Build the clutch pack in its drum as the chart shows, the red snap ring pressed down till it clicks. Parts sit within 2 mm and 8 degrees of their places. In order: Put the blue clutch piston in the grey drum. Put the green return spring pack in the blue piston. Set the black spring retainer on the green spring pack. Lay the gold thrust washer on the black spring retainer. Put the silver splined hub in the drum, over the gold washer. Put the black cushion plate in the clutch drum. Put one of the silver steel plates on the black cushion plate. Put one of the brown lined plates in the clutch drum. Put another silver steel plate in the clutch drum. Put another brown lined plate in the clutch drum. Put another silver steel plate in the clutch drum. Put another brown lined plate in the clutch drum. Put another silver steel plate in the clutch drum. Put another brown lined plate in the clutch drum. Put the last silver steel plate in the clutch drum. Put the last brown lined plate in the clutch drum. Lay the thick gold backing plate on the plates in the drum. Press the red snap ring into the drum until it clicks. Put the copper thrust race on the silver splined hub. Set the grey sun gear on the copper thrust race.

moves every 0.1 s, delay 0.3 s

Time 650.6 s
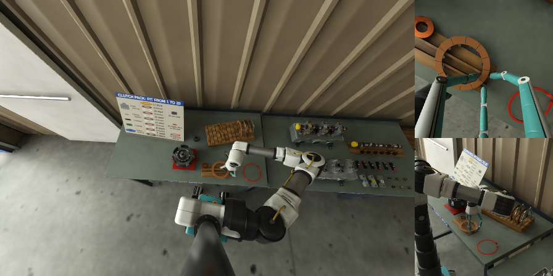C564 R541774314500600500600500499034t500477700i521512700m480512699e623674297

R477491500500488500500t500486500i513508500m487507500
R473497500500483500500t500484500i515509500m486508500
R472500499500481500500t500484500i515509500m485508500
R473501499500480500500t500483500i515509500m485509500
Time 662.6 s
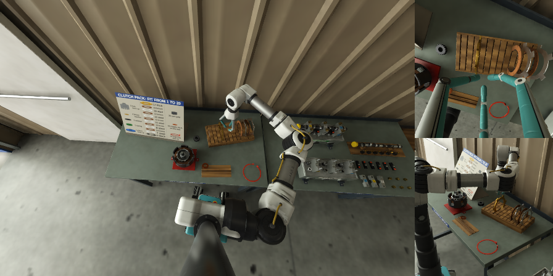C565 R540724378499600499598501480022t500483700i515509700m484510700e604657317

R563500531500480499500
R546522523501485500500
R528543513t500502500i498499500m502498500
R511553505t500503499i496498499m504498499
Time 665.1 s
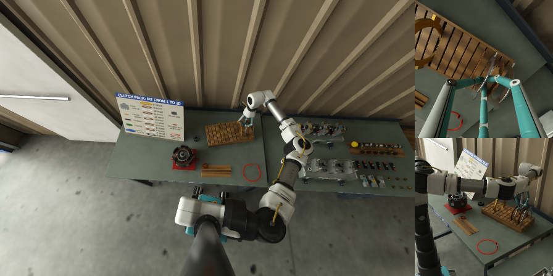C565 R572747395500600500599500516000t500495699i506503699m496503700e607666313

R499496499
R499488499
R499476499
R499460498
R499448493
R503451476
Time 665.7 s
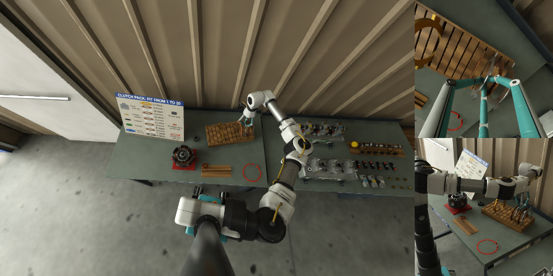C565 R573746395500600500599500516000t500496699i505503699m496502699e608665313

R506463456
R509478438
R510488429
R505494425
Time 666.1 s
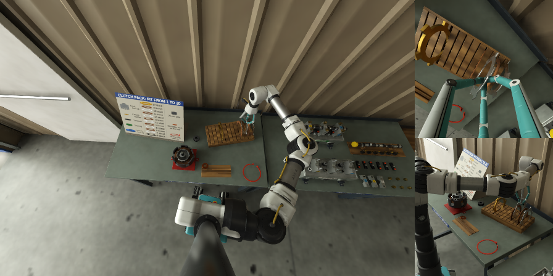C565 R573734393500600500599500516000t500496699i505503699m496502699e610660312

R496498425499501500500
R480500429499502500500
R465501435499503500500
R451502443499503500500
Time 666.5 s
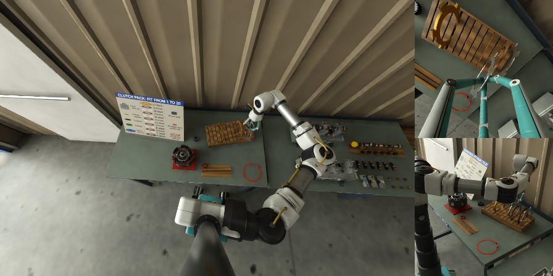C565 R575729372500600501599499516000t500496699i505503699m496502699e626658296

R442502450499504500500
R438502453499504500500
R436502455499504500500
R435503454500504500500
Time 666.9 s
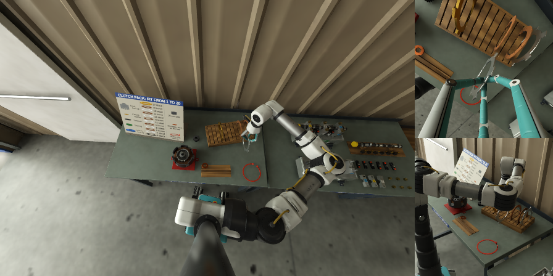C564 R565730353501600501599499513000t500496699i505503699m496502699e628660292

R435503455500505501500e478504525
R436503455500505501500e473505528
R436502455500505501500
R436502455499504500500
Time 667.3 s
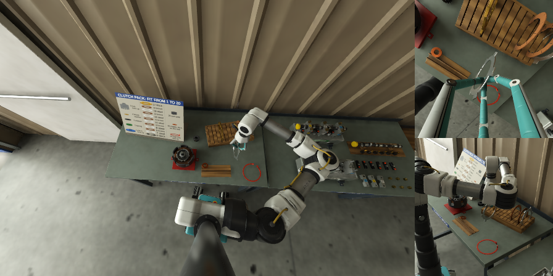C564 R547731340501600500600499509000t500496699i505503699m496502699e623662300

R436504455499504500500
R439512457499504500500
R444522461500504501500
R457533469
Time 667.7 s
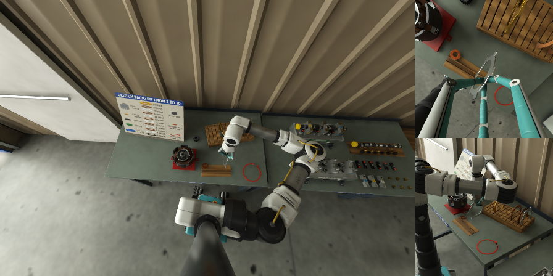C564 R528732327501600500600499504000t500496699i505503699m496502699e611664311

R471538479500502501500
R485535488
R493528494
R497517497
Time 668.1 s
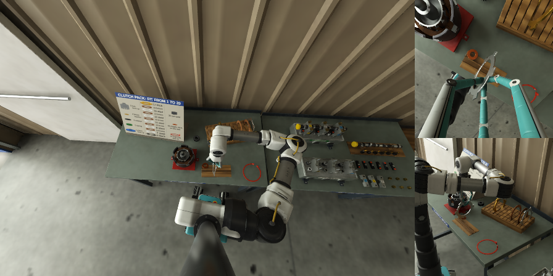C565 R514737316501600500600499500000t500496699i505503699m496502699e601668317

hold
hold
hold
hold
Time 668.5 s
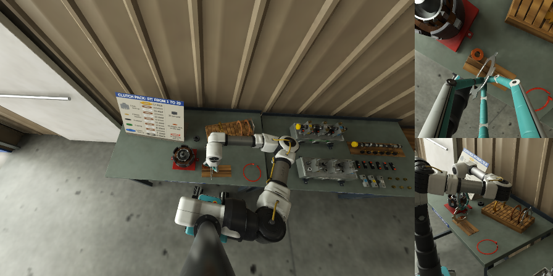C565 R510747314500600500600500499000t500496699i505503699m496502699e598675318

R507500499
R514502499t500504498i493496496m508496496
R521503499t500497500i500500499m499501499
R525505499t500492501i505503500m494504500
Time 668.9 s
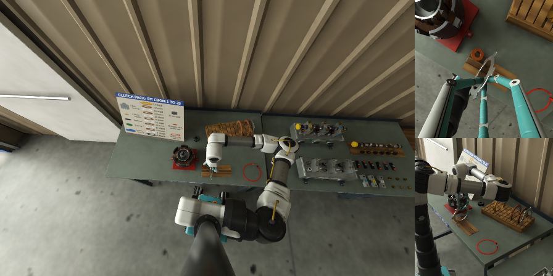C565 R510748314500600500600500499000t500496699i505503699m496502699e599675318

R528507499t500493501i505503501m494504501
R531511499m495503501
R534517499
R537523499500500499500i502500500
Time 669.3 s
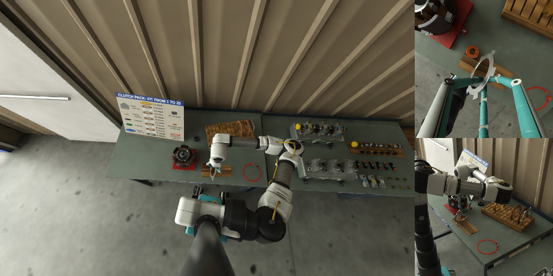C564 R517749314500600500600500499008t500489699i509506699m491505699e606675313

R537530499i501500500
R535535500
R530539499
R525542499
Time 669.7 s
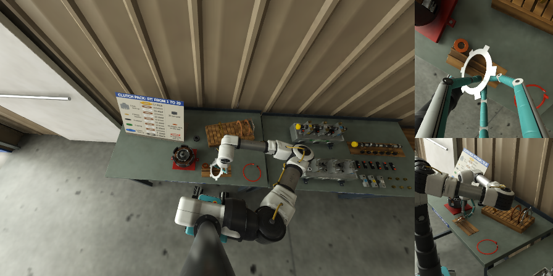C564 R528756314500600500600500499012t500488700i511507700m489507700e616676305

R518538499e514509480
R512532499t500498500i502501500m498500500
R507520500t500491499i507504499m492504499
Rt500488499i510505499m489505499
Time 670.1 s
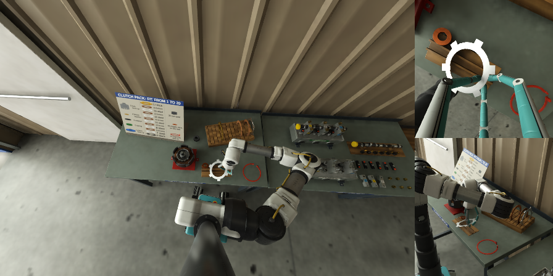C564 R536768314500600500600500499014t500487700i512507700m489507700e621680297

Rt500492500i507503500
Rt500499500i502501500m498501500
hold
Ri499500500
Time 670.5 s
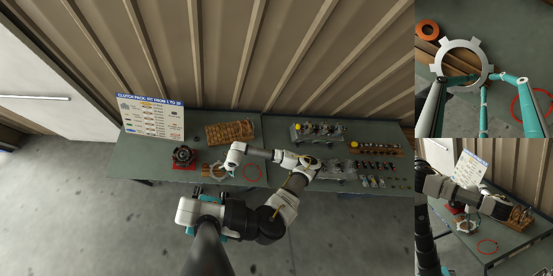C564 R538774314500600500600500499035t500475699i521512699m479512699e622681295

hold
R498497499
R496490499
R492482499500499500500t500496500i503502500m497502500
R486483499500494500500t500491500i508505500m492505500
R481488499500487500500t500486500i512507500m488507500
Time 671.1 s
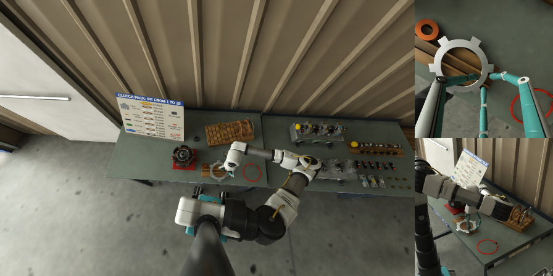C564 R538774314500600500600500499033t500477699i520512699m480511699e622681295

R477496499500481500500t500484500i514508500m486508500
R477499499500478500500t500484500i515508500m485509500
R477500500500477500500t500484500i515509500m485509500
R477500500500476500500t500484500i515509500m485509500
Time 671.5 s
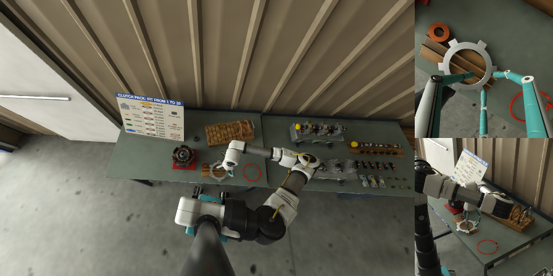C564 R534769314500600500600500509062t500462699i532519699m467518699e619680299

R478501500500477500500t500483500i515509500m485509500
R479501499500478500500t500483500i515508500m485509500
R483501499500482500500t500483500i515508500m486508500
R487500499500486500500t500484500i515508500m486508500
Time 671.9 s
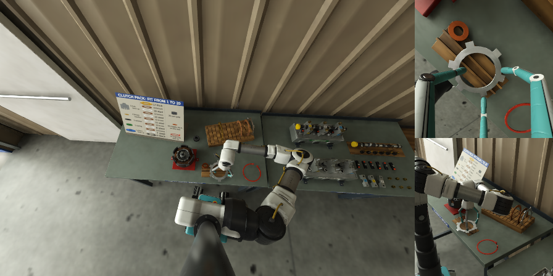C564 R528770314500600500595500530102t500442699i549529700m450529699e615680303

Rt500484500i515509500m486508500
Rt500486500i513508500m487508500
Rt500491500
hold
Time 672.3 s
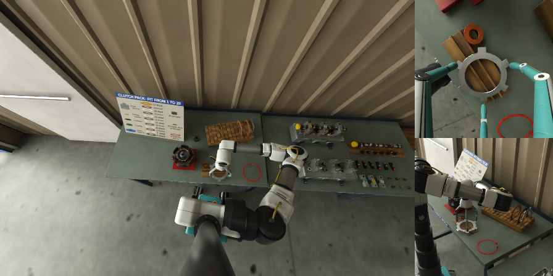C564 R523770314500600500588500547148t500419700i570540700m431540700e610680308

Rm499500500
hold
R498501499
R498507499
R498513498
R498517498
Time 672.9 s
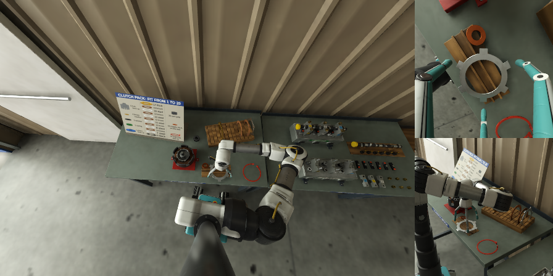C564 R523770314500600500587500549172t500407699i580546700m420546700e610680308

R498516499
R498511499
R499506499
hold
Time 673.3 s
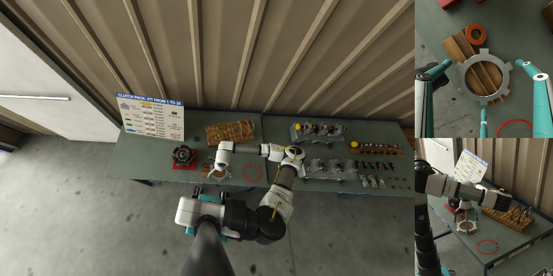C564 R523774314500600500587500549172t500407699i580546700m420546700e609682308

Rt500503500i498499500m502499500
Rt500509500i493496500m507496500
Rt500512500i490494500m510494500
Rt500512500i491495500m510494500
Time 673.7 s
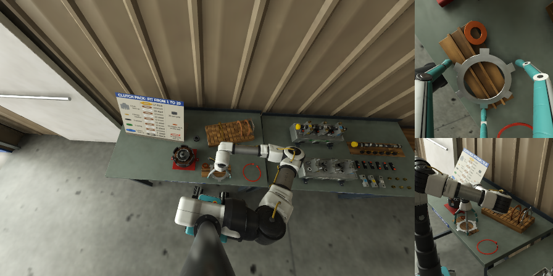C564 R523776314500600500587500549171t500408700i579546700m420546700e609684308

Rt500501500i500500499m501500500
Rt500508502i489493503m511494503
Rt500517503i477486504m523486504
Rt500524503i469482504m531481504
R498497500
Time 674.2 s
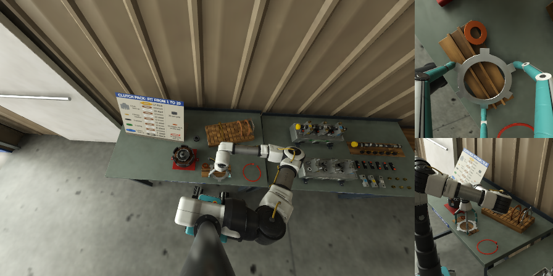C564 R523776314500600500587500549153t500418699i572542699m428542699e609684307

R498489500
R497478500
R495461501
R490446502500499499500
R481437505500497499500
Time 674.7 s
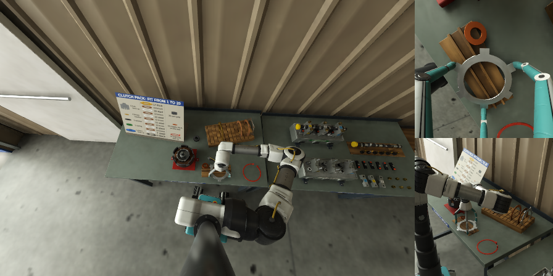C564 R522774314500600500587500549152t500419699i572542700m428541700e609683308

R470435509500494499500
R458440513500491500500
R447447517500489500500
R439458520500488500500
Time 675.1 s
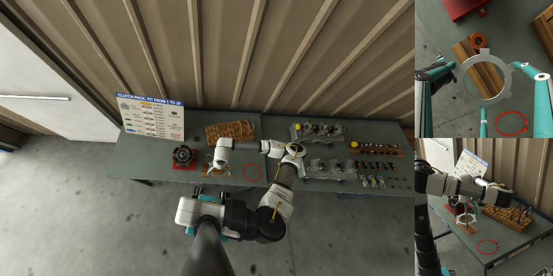C564 R518758315500600500586500551152t500419699i572542700m428541700e606675313

R433467522500487500500
R430473523500486500500i470482504m531483504
R428477523500485500500
R427478523500485500500
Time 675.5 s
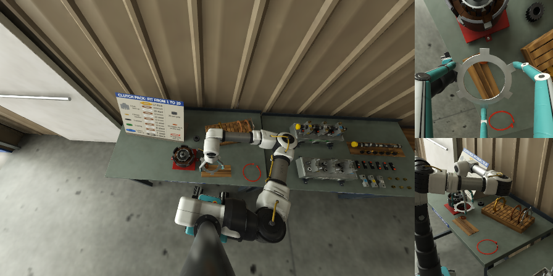C564 R502744321501600500579500561152t500419699i572542700m428541700e590669323

R427480523500485500500
R428486524500486500500
R430495523500486501500i469483504m530482503
R439514520501488501500
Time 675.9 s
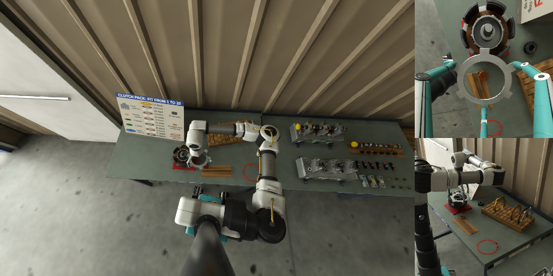C565 R481737329501600500569500573152t500419699i572541700m429542700e569665330

R452531516501490501500
R469538510
R483535505
R492523502
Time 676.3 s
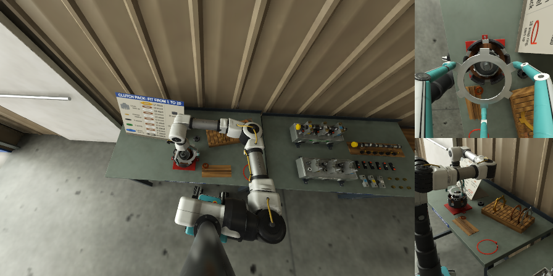C565 R465738335501600499559500580152t500419699i572542700m429542700e555664332

hold
R499504499
hold
hold
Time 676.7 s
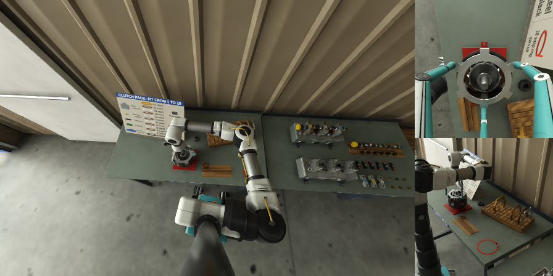C565 R459748337501600500556500583152t500419699i572542700m429542700e547670331

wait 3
R500500499500499500500
R500502499
R500503499
R500504500
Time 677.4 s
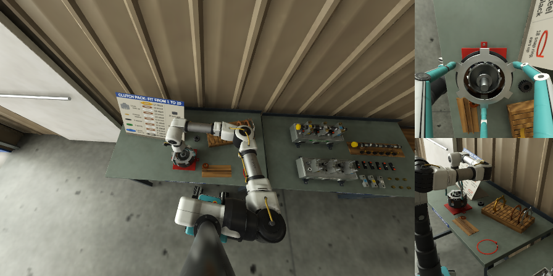C565 R459749337500600500556500583152t500419699i572542700m429542700e547670331

R500506499
R500509499i469484503m530483503
R500513499
R499516499
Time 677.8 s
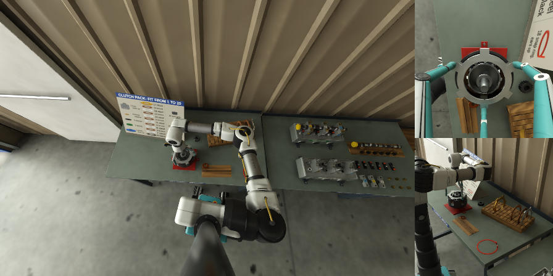C565 R459750337500600500555500583152t500419699i572542700m429542700e547670331

R499517499
R499516499
R499511499
hold
